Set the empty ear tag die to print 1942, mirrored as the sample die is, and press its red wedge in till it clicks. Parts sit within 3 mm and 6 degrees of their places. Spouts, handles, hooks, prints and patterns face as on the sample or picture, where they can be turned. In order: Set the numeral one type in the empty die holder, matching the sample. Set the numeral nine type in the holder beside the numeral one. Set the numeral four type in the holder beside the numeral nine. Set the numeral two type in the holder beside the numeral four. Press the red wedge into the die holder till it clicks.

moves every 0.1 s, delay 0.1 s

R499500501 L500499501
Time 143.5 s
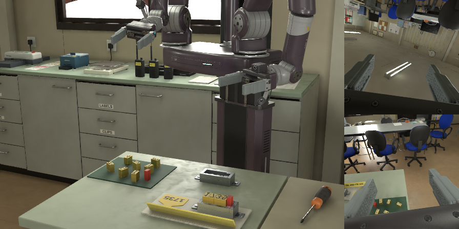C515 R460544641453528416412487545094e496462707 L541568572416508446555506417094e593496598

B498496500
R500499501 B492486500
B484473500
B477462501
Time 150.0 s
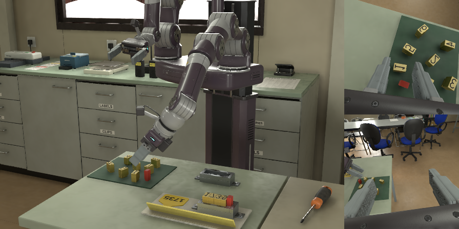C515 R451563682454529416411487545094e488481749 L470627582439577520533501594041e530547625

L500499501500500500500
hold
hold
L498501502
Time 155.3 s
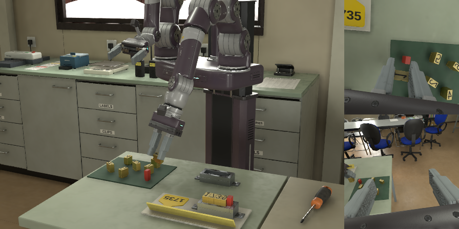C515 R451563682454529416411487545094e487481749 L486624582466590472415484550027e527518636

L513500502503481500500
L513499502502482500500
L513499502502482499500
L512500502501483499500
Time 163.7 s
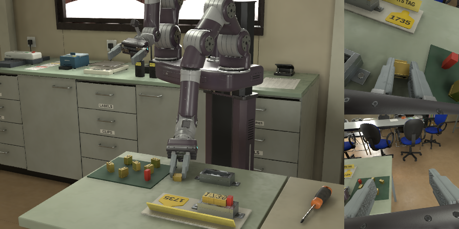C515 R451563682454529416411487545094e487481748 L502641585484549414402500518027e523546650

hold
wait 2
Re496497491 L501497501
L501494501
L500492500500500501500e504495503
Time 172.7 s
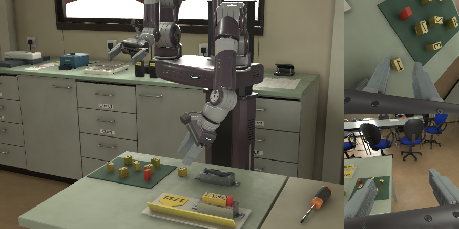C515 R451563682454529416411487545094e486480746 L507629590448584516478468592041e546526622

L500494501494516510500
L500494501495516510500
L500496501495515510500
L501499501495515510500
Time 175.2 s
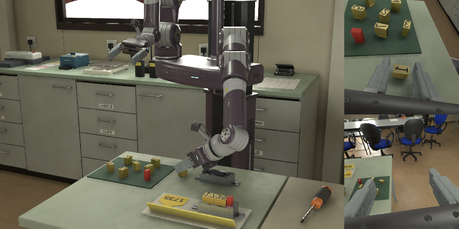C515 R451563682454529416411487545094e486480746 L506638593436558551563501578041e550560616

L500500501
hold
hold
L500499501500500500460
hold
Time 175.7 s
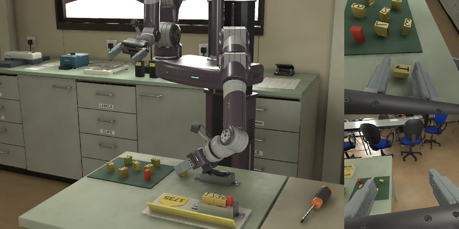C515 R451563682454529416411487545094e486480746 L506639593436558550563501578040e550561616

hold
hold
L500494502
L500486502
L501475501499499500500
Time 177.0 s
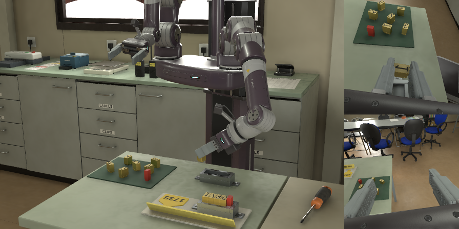C515 R452563682454529416411487544094e486480746 L522624586430559541551501586027e562546616

L520503493500493499500
L512502496500495499500
L505500499
hold
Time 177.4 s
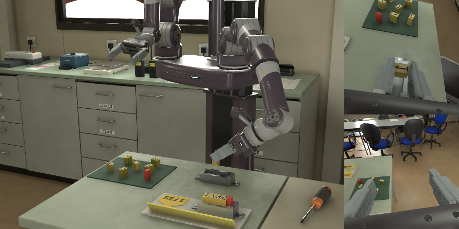C515 R452563682454529416411487545094e486480746 L532626582427559533542501591027e569548616

hold
L494501503
L488504505499500500500
L487506506
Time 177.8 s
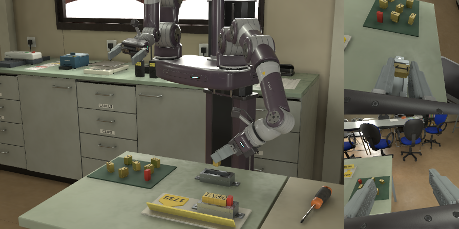C515 R452563682454529416411487545094e486480746 L531626582427559533542501591027e568548616

L489506505
L492509503
L496511502
L499509503
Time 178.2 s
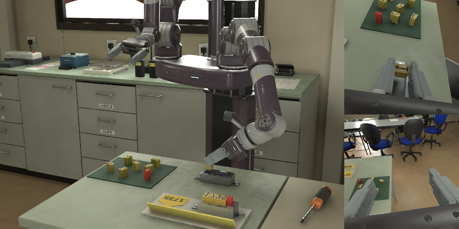C515 R451563682454529416411487545094e486480746 L526630584427560533542501591027e565550616

L500505503
L499503502
L498503501
L498504501
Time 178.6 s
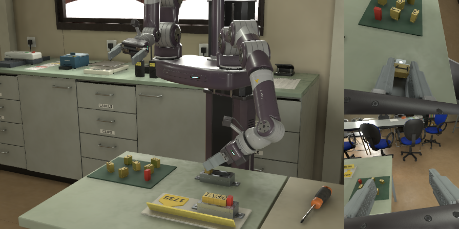C515 R452563682454529416411487545094e486480746 L526633584427560533542502591027e565552616

L498504502
hold
hold
L499500501500500500514
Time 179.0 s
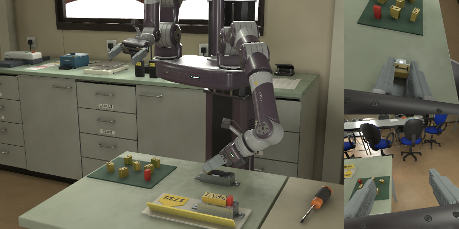C515 R452563682454529416411487545094e486480746 L525635585427559533542501591027e565554616

L499498501
L499490501499500500500
L498482502
L489477505498499500500
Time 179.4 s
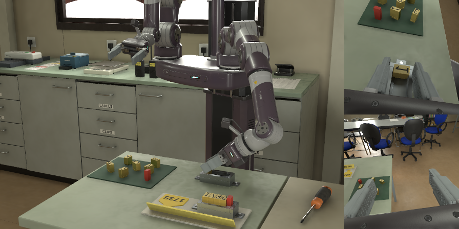C515 R451563682454529416411487545094e486480746 L525632584427560533542502591041e564550616

L477477507497498499500
L467484508494495497500
L462494509491492496500
L461499509490490494500
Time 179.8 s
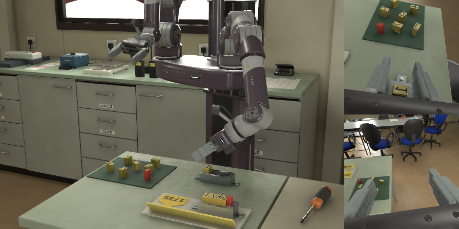C515 R451563682454529416411487545094e486480746 L514625587427564524537507593041e556535620

L462500508490488493500
L462500508490485493500
L462500509492484493500
L462499509495483493500
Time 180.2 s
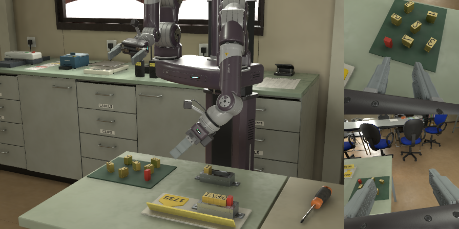C515 R451563682454529416411487545094e486480746 L499626590430572503522517596041e547527626

L462499509497482494500
L462500510499481496500
L461499510501481498500
L461498510503481501500
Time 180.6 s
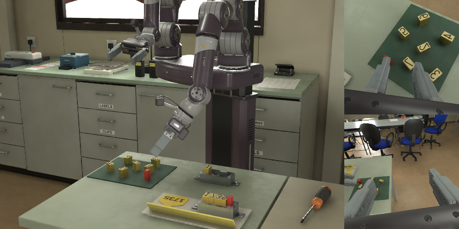C515 R451563682454529416411487545094e486480746 L480626594440577480494520598041e530522639

L461498510504482503500
L460500511505483506500
L460501511505483509500
L463503510505485510500
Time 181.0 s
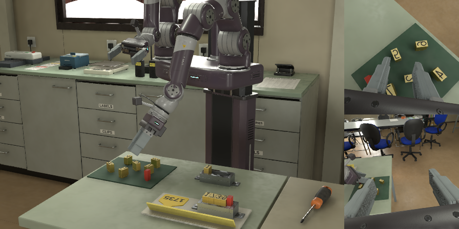C515 R451563682454529416411487545094e486480746 L462626599442576470467512594041e520526647

L468503508504487509500
L475504506503490507500
L483503504501494505500
L492501502500497503500
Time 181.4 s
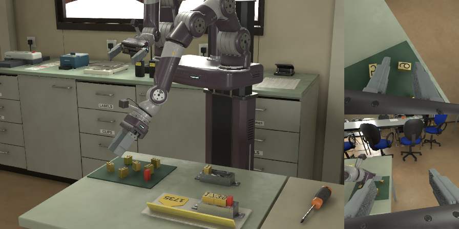C515 R451563682454529416411487545094e486480746 L449628603440571464450501587041e515533652

hold
hold
hold
hold
hold
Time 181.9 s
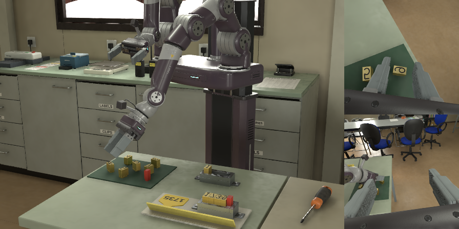C515 R451563682454529416411487545094e486480746 L448629603439570463449501586041e515533653

L501499500
hold
L501499500
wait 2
L495505498
L490512496501500500500
L491516496
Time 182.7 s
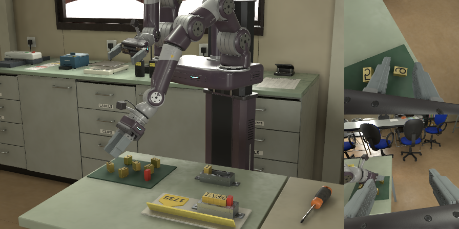C515 R451563682454529416411487545094e486480746 L447629602439570463449501586041e514534652

L494516497
L497513499500501501500
L500507501
L501502501
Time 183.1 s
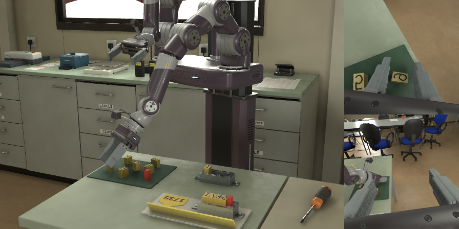C515 R451563682454529416411487545094e486480746 L444637601438571465450499586041e512542650

hold
hold
L500499500500500500460
hold
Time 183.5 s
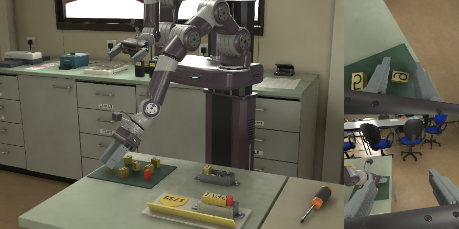C515 R451563682454529416411487545094e486480746 L444637601438570465450499586041e512542650

hold
hold
L501498501
L501491501
L500482501
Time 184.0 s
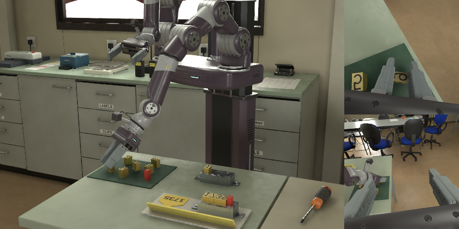C515 R451563682454529416411487545094e486480746 L444637601438570465450499586027e512542650

L501477501500499500500
L502477501501498499500
L505478500505494498500
L508480499507491497500
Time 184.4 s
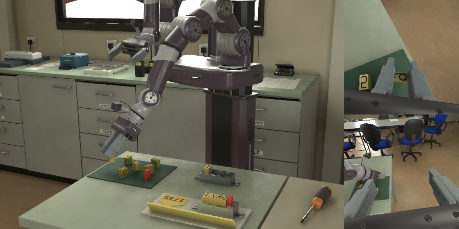C515 R451563682454529416411487545094e486480746 L445627601441572464446497584027e513532651

L515486497509488496500
L521492496510486496500
L524497496510485495500
L524500496509485495500
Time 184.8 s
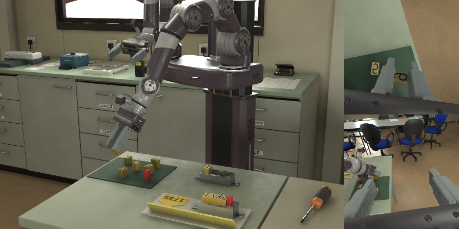C515 R451563682454529416411487545094e486480746 L453623599453581464430490571027e513523649

L524501496508485495500
L525500496508484495500
L525500496507483495500
L525501495506483495500
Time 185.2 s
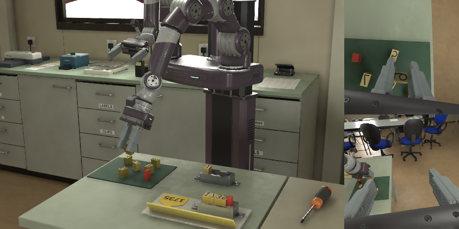C515 R451563682454529416411487545094e486480746 L464624597467588465415488551027e513518647

L525500495506483495500
L525499496505483495500
L525500496504483495500
L525499495503483495500
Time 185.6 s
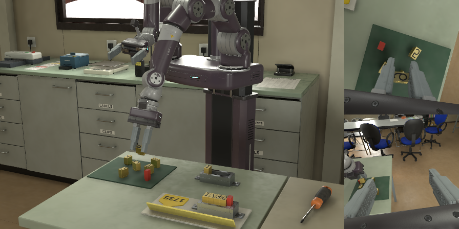C515 R451563682454529416411487545094e486480746 L474624594482592465404492526027e515517647

L525499495503483495500
L524499496502482495500
L524499496501482495500
L525499496500482495500
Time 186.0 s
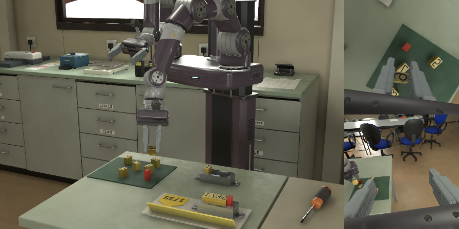C515 R451563682454529416411487545094e486480746 L484624593496594466400497503027e516518646

L525499496500483495500
L524498496499483495500
L524499496498483494500
L525498495497482494500
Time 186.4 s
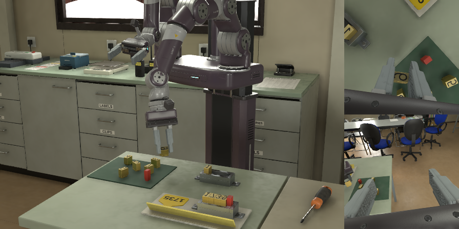C515 R451563682454529416411487545094e486480746 L496624590514593467404505473027e518519645

L525498495496482495500
L524498496496483495500
L524498497496484495500
L525498496495484494500
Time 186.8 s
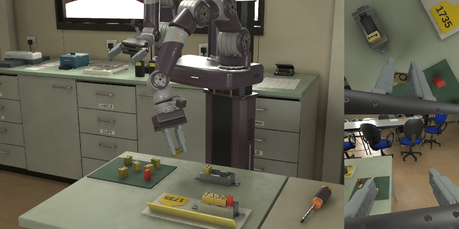C515 R451563682454529416411487545094e486480746 L506624588530590467415510449027e519521643

L525498496494483494500
L524499496493484495500
L524499496492484495500
L524499496492484495500
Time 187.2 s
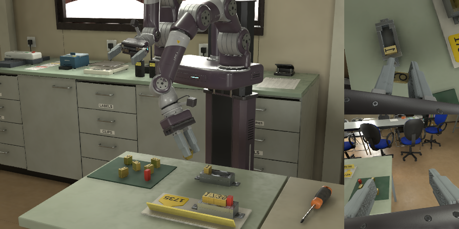C515 R451563682454529416411487545094e486480746 L516624585543584468429510431027e519524642

L524499496492485495500
L524500497491485494500
Re500500501 L523500496491486494500e496504487
L523501496491488495500
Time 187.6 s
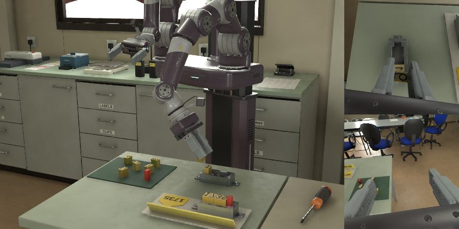C515 R451563682454529416411487545094e486480746 L527624583559575469450504414027e520529638

L520501497493491496500
L517501498495494498500
L510500500497497499500
L503499501
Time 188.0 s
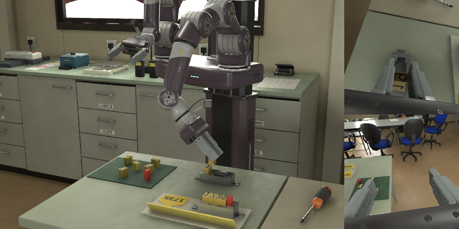C515 R451563682454529416411487545094e486480746 L534625582564571470458499409027e520530635

hold
hold
hold
hold
L501505499
